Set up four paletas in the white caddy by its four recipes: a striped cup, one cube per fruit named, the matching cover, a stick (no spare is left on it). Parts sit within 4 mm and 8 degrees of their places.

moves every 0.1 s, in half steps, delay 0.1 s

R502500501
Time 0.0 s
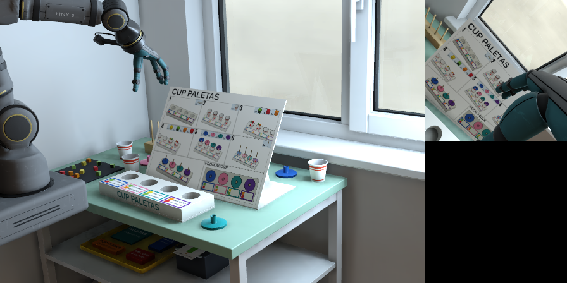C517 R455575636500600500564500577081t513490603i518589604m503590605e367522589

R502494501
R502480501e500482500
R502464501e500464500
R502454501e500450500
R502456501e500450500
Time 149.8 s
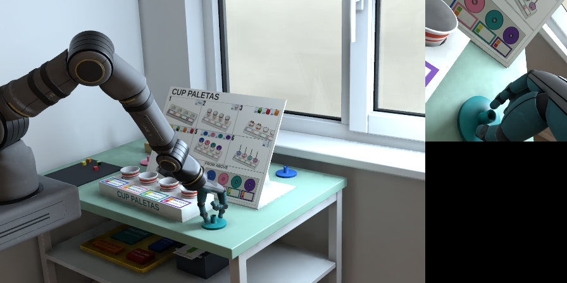C517 R492653599500600500585500553016t513520604i513559605m506537562e438543550

Rt500503500i499497500
Rt500505500i499495500
Rt500505500i500495500
Rt500505500i501494500
Rt500504500i501494500
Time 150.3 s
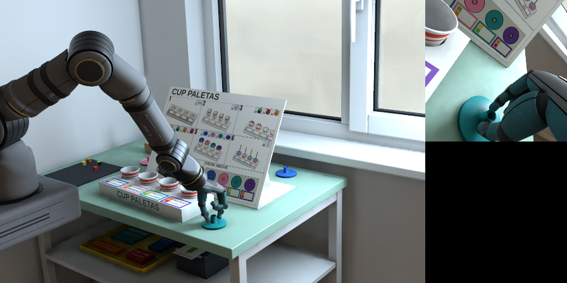C517 R492653599500600500585500553009t513524604i513555606m506537562e438543550

Rt500504500
Rt500503499i500495499
Rt500504498i500495498m500500497
Rt501506498i501494498
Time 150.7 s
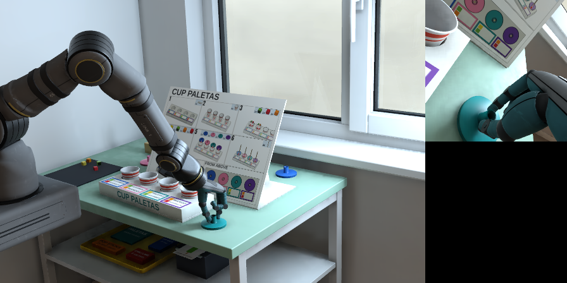C517 R492653599500600500585500553005t513527605i513551606m506537562e438543550

Rt500506499
Rm500500497
hold
hold
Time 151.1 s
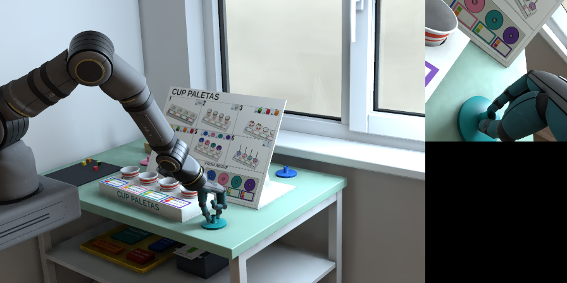C517 R492653599500600500585500553004t513527605i513550605m506537558e438543550

R497466505500496500500
R492432514500492500500
R477408535500488500500
R460408558501486503500
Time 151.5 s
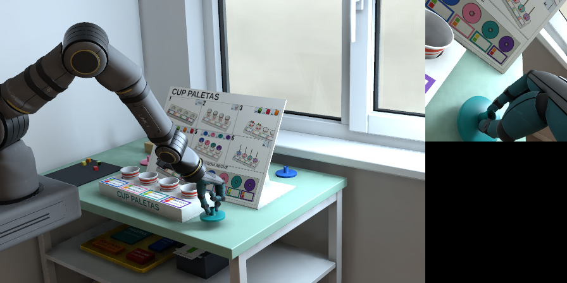C517 R491646601501600500583499556004t513527605i513550605m506537557e435539551

R443426582501484503500
R432446597499484502500
R424464606500484500500
R423476608500484500500
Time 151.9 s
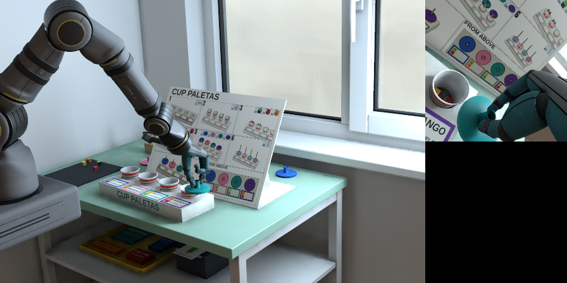C517 R481633615500600500577500563004t513527605i513550605m506537557e426528561

R423482608500484500500
R428484604499484502500
R436486590501486503500
R450488571502488501500
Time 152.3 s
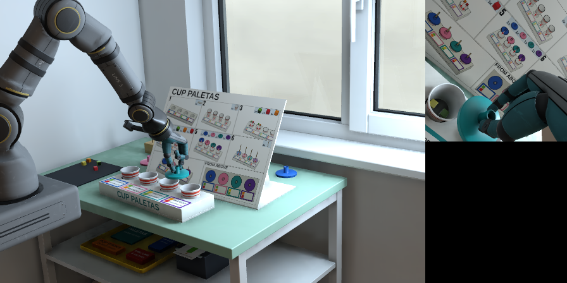C517 R469630632500600500572500570004t513527605i513550605m506537557e419523574

R471492543
hold
hold
R500500500
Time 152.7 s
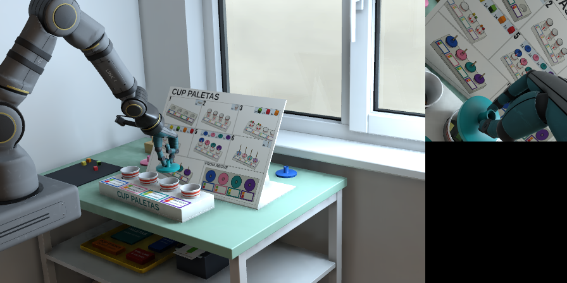C517 R462629641500600501568500573004t513527605i513550605m506537557e415523580

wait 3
R501500498
Rt501506499m500500499
hold
hold
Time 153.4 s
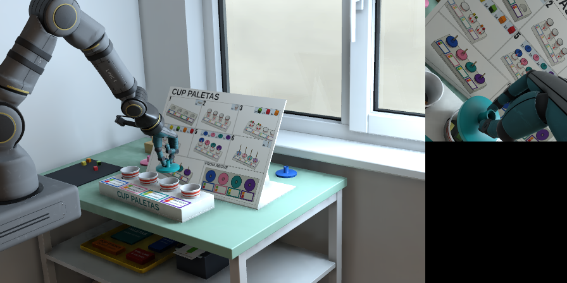C517 R462629641499600501568500574004t513527605i513550605m506537557e415523579

R503516499
R503532499
R504542498
R503542499
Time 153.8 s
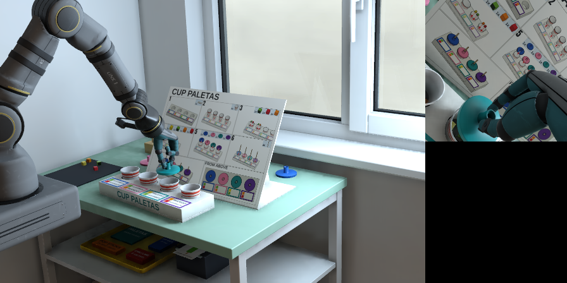C517 R462631641499600501568500573004t513527605i513550605m506537556e418524579

R500536500
R500528500
R500518500
hold
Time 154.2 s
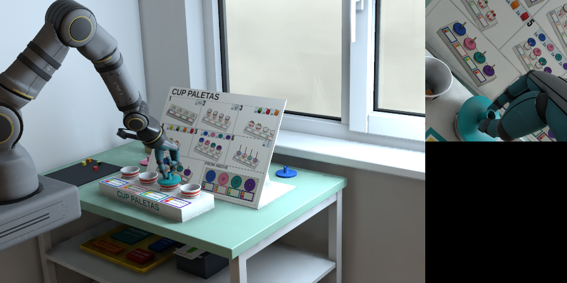C517 R462638641499600501568500573004t513527605i513550605m506537556e423529579

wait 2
Rt501503499i500498499
Rt500499500i500499500
Ri500501500
Rt500498500i500501500
Rt500498500i500502500
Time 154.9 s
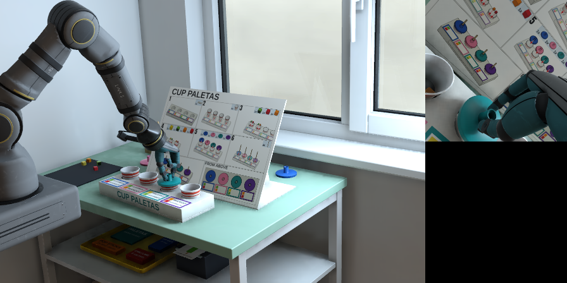C517 R462639641499600501568500573006t513526605i513552606m506537556e424529579

Rt500497500i500503500
Rt500495500i500505500m500500502
Rm500499503
Rt500498500m500499503
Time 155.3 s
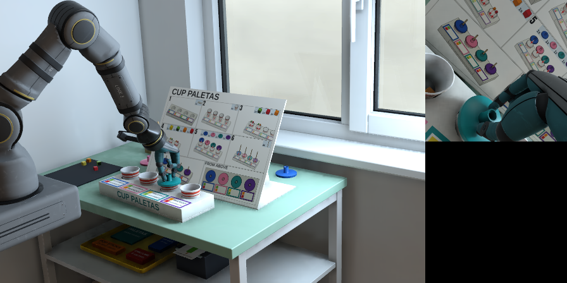C517 R462639641499600501568500573012t513522605i513556605m506537557e424529579

Ri499501500m500499503
Rm499500503
hold
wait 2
R505466499
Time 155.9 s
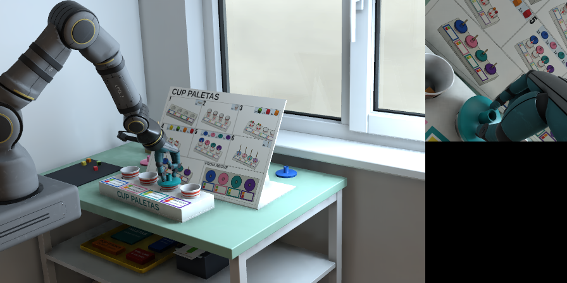C517 R462639641499600501568500573013t513521605i513557605m505536562e424529579

R514434499
R540408496
R567404494
R592408490
